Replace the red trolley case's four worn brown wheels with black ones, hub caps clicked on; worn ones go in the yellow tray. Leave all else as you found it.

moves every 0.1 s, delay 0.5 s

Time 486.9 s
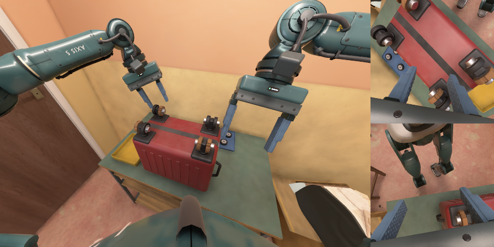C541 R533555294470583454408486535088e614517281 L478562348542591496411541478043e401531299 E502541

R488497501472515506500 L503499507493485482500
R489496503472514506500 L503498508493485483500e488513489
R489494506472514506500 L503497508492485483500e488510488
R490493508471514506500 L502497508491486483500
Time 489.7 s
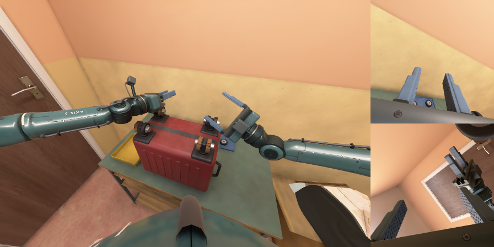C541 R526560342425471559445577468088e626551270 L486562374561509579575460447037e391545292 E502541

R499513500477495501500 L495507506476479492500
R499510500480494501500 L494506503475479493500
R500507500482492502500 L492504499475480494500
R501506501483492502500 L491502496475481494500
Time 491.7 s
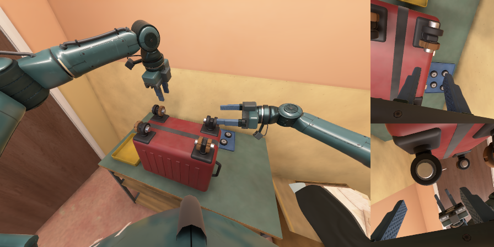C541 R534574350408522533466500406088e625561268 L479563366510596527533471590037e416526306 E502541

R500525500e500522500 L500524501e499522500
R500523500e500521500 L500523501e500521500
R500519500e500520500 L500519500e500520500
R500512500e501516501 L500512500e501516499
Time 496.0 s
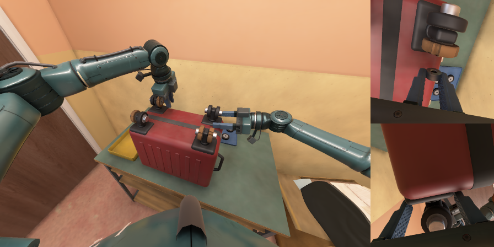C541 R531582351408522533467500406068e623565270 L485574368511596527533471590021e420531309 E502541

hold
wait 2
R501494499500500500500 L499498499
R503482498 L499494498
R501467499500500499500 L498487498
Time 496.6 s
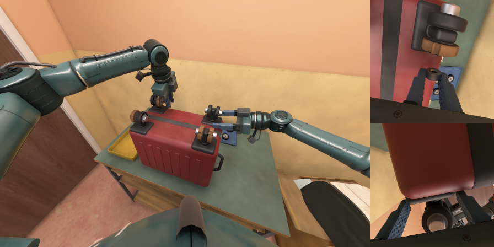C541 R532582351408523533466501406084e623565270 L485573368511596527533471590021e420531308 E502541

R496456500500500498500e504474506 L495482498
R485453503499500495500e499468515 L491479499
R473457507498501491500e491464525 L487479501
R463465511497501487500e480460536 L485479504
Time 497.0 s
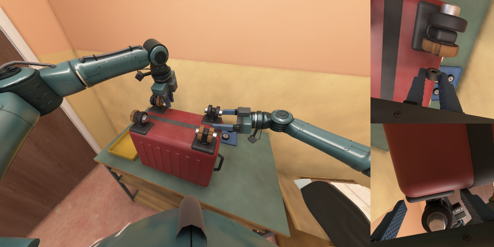C541 R532579350408522533466500406088e624563269 L484572368511596527533471590021e419530308 E502541

R456474514496501485500e472458540 L483481507e495491496
R452483516496501485500e463458541 L480483509e495491496
R450489517496501485500 L477485511e494492496
R450495518496502484500 L475487512
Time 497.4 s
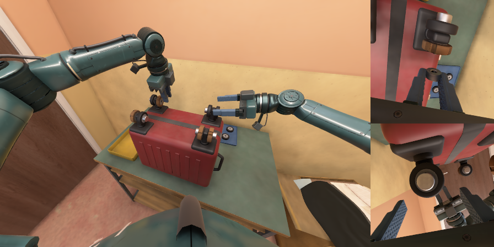C541 R527561352410529533466502406088e623551276 L481564367511596527533471590021e418527307 E502541

R449500518496502484500 L474486514500500501500
R449506518496501484500 L470487516
R450511519495501485500 L466488519
R453515519496501487500e433488518 L461489522
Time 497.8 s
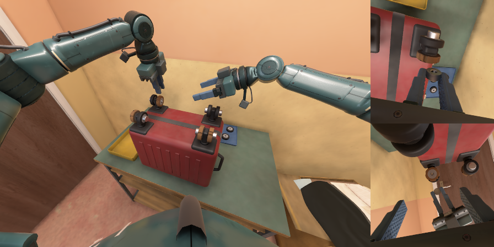C541 R505552359421552531466504406088e608534292 L472556371511596527533471590021e415523305 E502541

R457521517497501489500 L457488524
R467523514499500493500 L458489523
R480523509499500497500 L462491521
R492517505 L474495515
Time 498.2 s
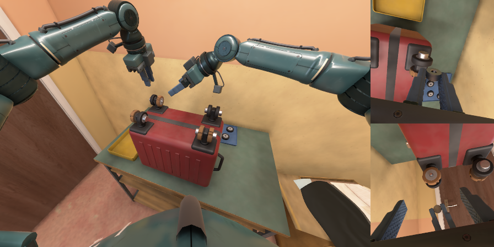C541 R484555367435571529465506406088e582524304 L459551379510596527533471590021e414522304 E502541

R498509502 L488497507
hold
hold
hold
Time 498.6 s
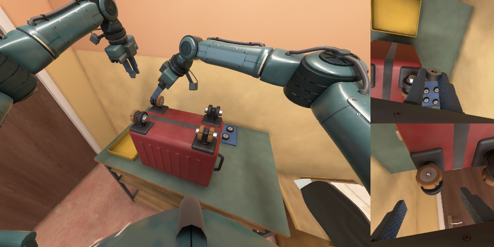C541 R473563371442577527466507406088e562525308 L444547387511596527533471590021e417521305 E502541

R503511499500500500474
R505521499
R504523500
R502517501
R500510500
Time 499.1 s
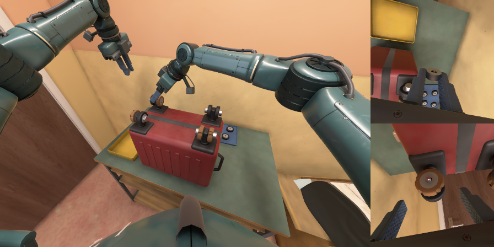C541 R472565372442577527466507406088e561526309 L440546389510596527533471590021e418520305 E502541

hold
hold
hold
R500499500501500500460
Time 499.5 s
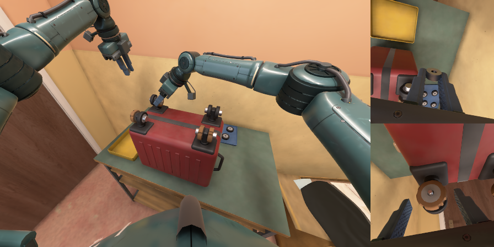C541 R473572372442577527466507406062e563530309 L440546389510596527533471590021e418520305 E502541

R500499500500500500460
R500500500500500500460
R499500500500500500460
R500500500500500500490
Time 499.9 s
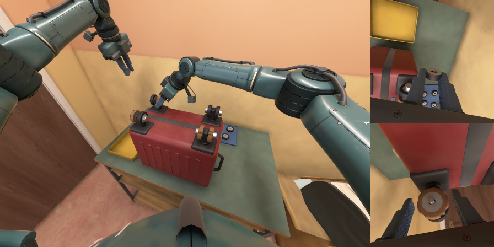C541 R473574372442577527466507406062e563531309 L440546389510596527533471590021e418520305 E502541

R500500500500500500490
R502500499500500500490e503497499
R507500497e508495499
R511500496e513496498
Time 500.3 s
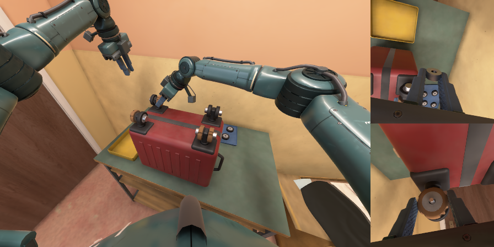C541 R473574372442577527466508406048e563531309 L440546389510596527533471590021e418520305 E502541

R514500495e516498498
R512499496e513498498
R508496497
R506488499
R508477501
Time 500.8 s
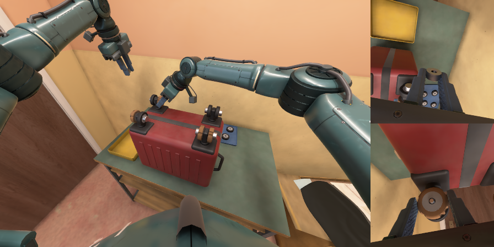C541 R476574371442576528466508406048e566530309 L440546389510596527533471590021e418520305 E502541

R516469503500499495500
R529467505500498486500
R532466502500498483500e494469493
R525469492500498485500
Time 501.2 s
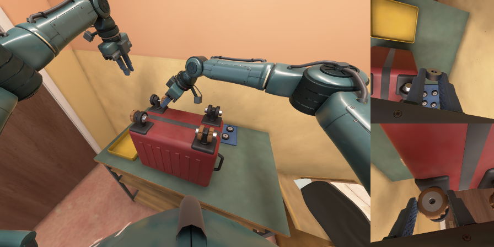C541 R480571370442577528466508406048e570528308 L440546389510596527533471590021e418520305 E502541

R515477489500499489500
R507489493
hold
hold
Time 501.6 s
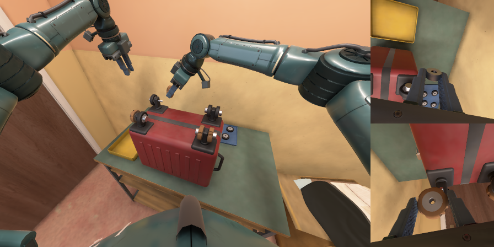C541 R490559371453584526469512406048e570519306 L440546389510596527533471590021e418520305 E502541

hold
B500502501
B502507503
B505514507
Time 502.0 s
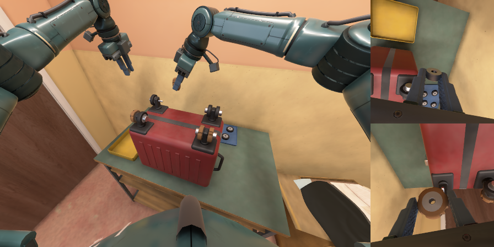C541 R493553368461588526472515405048e570513304 L440546389510596527533471590021e418520305 E502541

B508521511
B510527514
B511532515
B512535516
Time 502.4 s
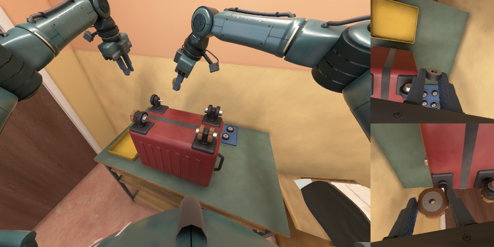C540 R493553368461588526471515405048e570514304 L440546389510596527533471590021e417520306 E502541

B512535517
B512533517
B511530515
B509526512
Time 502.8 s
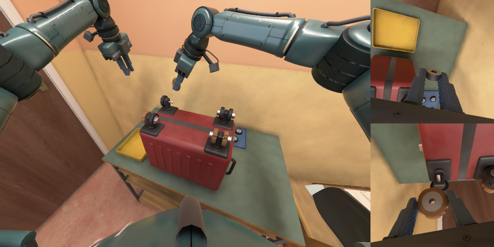C541 R493553368461588526471515405048e570514304 L440546389510596527533471590021e418520305 E502541

B506520509
B504512506
B502505503
B502504503
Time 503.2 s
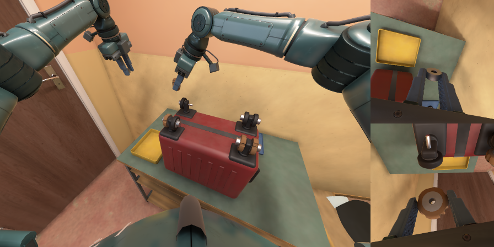C541 R493553368461588526471515405048e572514303 L440546389510596527533471590021e420520305 E502541

B505510505
B509519509
B512526513
B514531516
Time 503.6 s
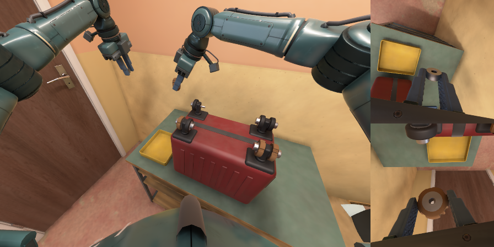C541 R493553368461588526471515405048e570514304 L440546389510596527533471590021e418520305 E502541

B516534517
B516535517
B516534517
B515532516
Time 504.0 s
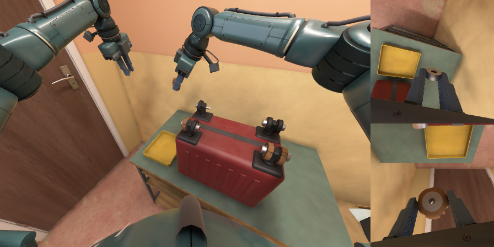C541 R493553368461588526472515405048e572514303 L440546389510596527533471590021e420520305 E502541

B513528514
B510522511
B507515508
B504507504
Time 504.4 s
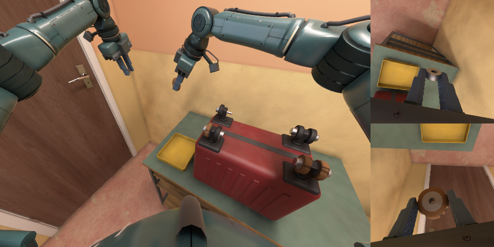C541 R493553368461588526471515405048e570514304 L440546389510596527533471590021e418520305 E502541

B502504503
B505508504
B510516509
B516524513
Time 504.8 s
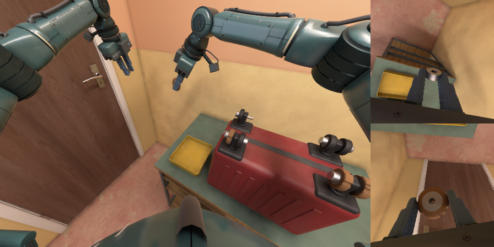C541 R493553368461588526472515405048e570514304 L440546389510596527533471590021e418520305 E502541

B519530517
B521533518
B522534519
B521533518
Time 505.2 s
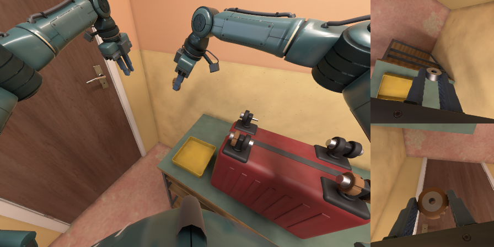C540 R493553368461588526471515405048e570514304 L440546389510596528533471590021e417520306 E502541

B519530516
B515525513
B511518510
B506509506
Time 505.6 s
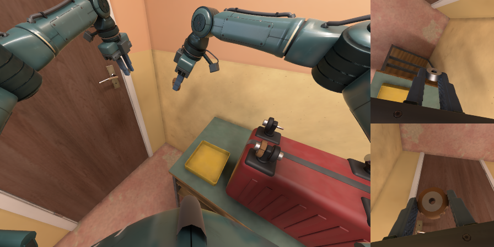C541 R493553368461588526472515405048e570514304 L440546389510596527533471590021e418520305 E502541

hold
hold
hold
hold
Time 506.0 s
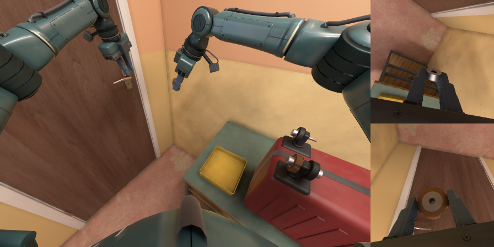C541 R493553368461588526472515405048e570514304 L440546389510596527533471590021e418520305 E502541

hold
hold
hold
R512503494500500498500
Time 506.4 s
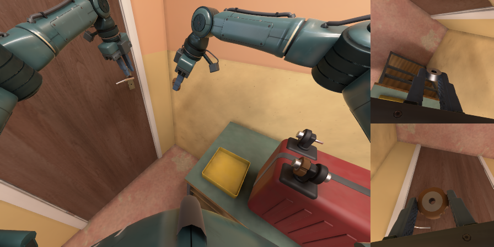C540 R493553368461588526471515405048e570514304 L440546389510596527533471590021e418520306 E502541

R525508488499500495500
R538513482498499493500
R544517479497499491500e533497489
R548521478497499489500e533496487
R549524478496499488500e530498487
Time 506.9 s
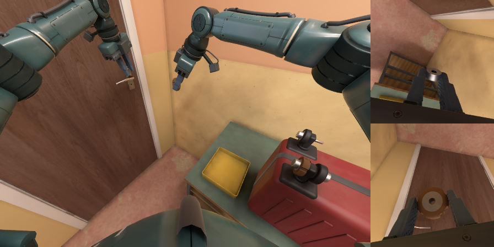C541 R494553368461588526472515405048e572513304 L440546389510596527533471590021e418520305 E502541

R548528478496499487500e527501488
R547531479496499486500e523503490
R545534481495499486500e519505492
R543537482495499485500e515506494
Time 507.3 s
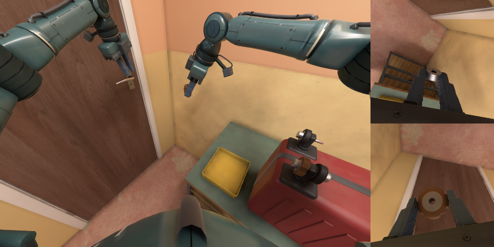C541 R510559361471593524474516405048e585512299 L440546389510596527533471590021e418520305 E502541

R541540483495499485500e511507496
R539541484495498485500e508508498
R536543485494498485500e504511502
R534545487494499485500e500513505
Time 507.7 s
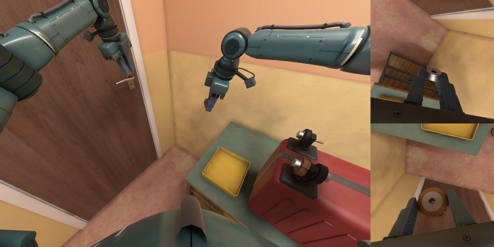C541 R529571352488598518478516404048e596514295 L440546389510596527533471590021e418520305 E502541

R531548488494499485500e496515508
R528549490494499486500e493517510
R525550491495499486500e490521512
R523551492495499487500e491533513
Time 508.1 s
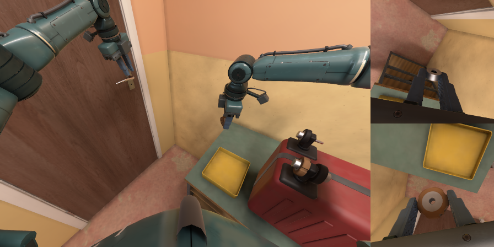C541 R546587345509599511484512402048e599517294 L440546389510596527533471590021e418520305 E502541

R519552493494498487500e489538513
R516552495495499488500e487543512
R512549496496499491500e488539508 Le500500500
R509543498498500494500
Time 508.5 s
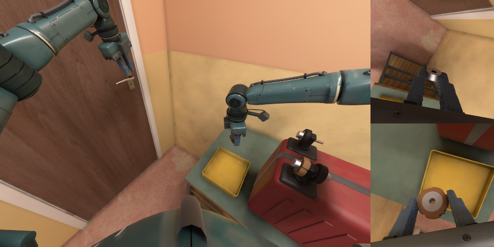C541 R559607340529596503487507401048e597525298 L440546389510596527533471590021e418520305 E502541

R505533499499500497500
R501523500
R500512500
R500504500
